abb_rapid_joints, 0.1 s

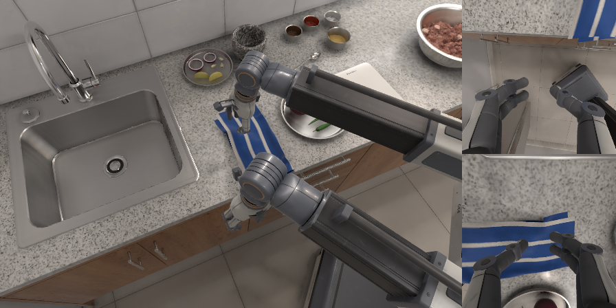R joints 4 93 257 0 -83 41, 766 -223 82, 16 -2 -99, 69 -71 13, 33, tips 0 -26 145, 12 24 146, -12 25 146. L joints -13 98 160 -3 -94 58, 632 56 127, 8 4 -100, -70 -71 -9, 33, tips 0 26 145, 12 -24 146, -12 -24 146. Torso joints 663. Camera 578 261 858, 19 -43 -88, -93 -37 -1
T_ROB_R: MoveAbsJ [4.2,92.7,257.2,-0.2,-83.2,41.1], vmax, fine, tool0;
T_ROB_R: g_MoveTo 33.3;
T_ROB_R: Set_thumb [0.0,-26.1,145.3];
T_ROB_R: Set_index [11.5,24.2,146.3];
T_ROB_R: Set_middle [-11.5,24.6,146.5];
T_ROB_L: MoveAbsJ [-12.5,97.8,159.7,-3.4,-93.6,57.7], vmax, fine, tool0;
T_ROB_L: g_MoveTo 33.1;
T_ROB_L: Set_thumb [0.0,26.0,145.2];
T_ROB_L: Set_index [11.5,-24.5,146.4];
T_ROB_L: Set_middle [-11.5,-24.0,146.2];
Set_torso [662.9];

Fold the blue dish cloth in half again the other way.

T_ROB_R: MoveAbsJ [4.9,91.7,253.6,0.3,-74.0,40.4], vmax, fine, tool0;
T_ROB_R: g_MoveTo 33.7;
T_ROB_R: Set_thumb [0.0,-26.0,145.3];
T_ROB_R: Set_index [11.5,24.9,146.5];
T_ROB_R: Set_middle [-11.5,25.3,146.6];
T_ROB_L: MoveAbsJ [-17.4,95.6,186.3,-7.2,-90.8,62.4], vmax, fine, tool0;
T_ROB_L: g_MoveTo 33.7;
T_ROB_L: Set_thumb [0.0,26.1,145.2];
T_ROB_L: Set_index [11.5,-24.8,147.1];
T_ROB_L: Set_middle [-11.5,-24.1,146.1];
